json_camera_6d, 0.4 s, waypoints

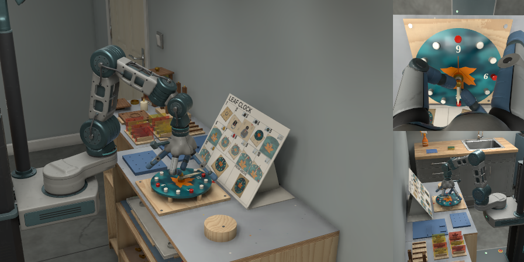R -54 156 1789, 0 93 38, 35 -36 87, 19, tips 0 -19 128, 124 0 138, 0 19 128, -123 0 139. Base. Camera 871, 0 -93 -38
{"arm": {"position": [-0.054, 0.156, 1.789], "rotation": [-0.936, -0.134, 0.325, 0.352, -0.355, 0.866], "gripper": 0.019, "thumb": [0.000, -0.019, 0.128], "index": [0.124, 0.000, 0.138], "middle": [0.000, 0.019, 0.128], "ring": [-0.123, 0.000, 0.139]}, "base": [0.000, 0.000, 0.000]}

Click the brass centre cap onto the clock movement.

{"arm": {"position": [-0.054, 0.156, 1.789], "rotation": [-0.936, -0.135, 0.325, 0.352, -0.355, 0.866], "gripper": 0.009, "thumb": [0.000, -0.014, 0.128], "index": [0.124, 0.000, 0.139], "middle": [0.000, 0.014, 0.128], "ring": [-0.124, 0.000, 0.138]}, "base": [0.000, 0.000, 0.000]}
